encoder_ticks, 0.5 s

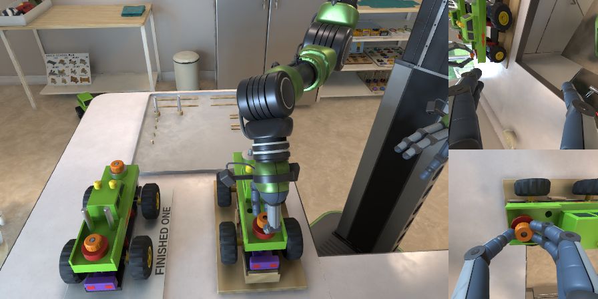R joints -20 34 68 24 -72 140, 660 32 1087, -2 -3 -100, -51 -86 4, 23, tips 0 -21 145, 12 19 146, -12 20 147. L joints -21 -40 145 0 -100 1, 298 141 1100, 65 -24 -72, -68 25 -69, 126, tips 0 75 145, 12 -74 147, -12 -74 147. Torso joints 831. Base. Camera 965 287 1567, -49 -61 -63, -78 63 0
1821,2431,2822,2323,1225,3635,23,0,-21,145,12,19,146,-12,20,147,1812,1587,3693,2046,909,2056,126,0,75,145,12,-74,147,-12,-74,147,831,0,0,2048

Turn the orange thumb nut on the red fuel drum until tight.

1814,2422,2834,2282,1250,3705,34,0,-26,145,12,25,147,-12,25,147,1812,1588,3693,2046,909,2056,126,0,75,145,12,-74,147,-12,-74,147,831,0,0,2048
